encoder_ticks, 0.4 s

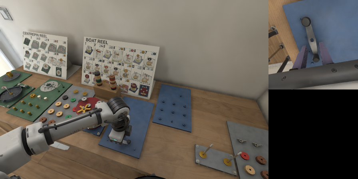R joints -103 96 98 142 -87 -81 50, 494 165 35, 0 0 -100, 100 3 0, 31. Torso joints 646. Base. Head 18 43. Camera 249 26 603, 70 23 -68, 31 -95 0
876,3138,3159,3659,1053,1129,2617,31,646,0,0,2048,2253,2536

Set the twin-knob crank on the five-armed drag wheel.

880,3128,3186,3656,1081,1140,2614,31,644,0,0,2048,2252,2537
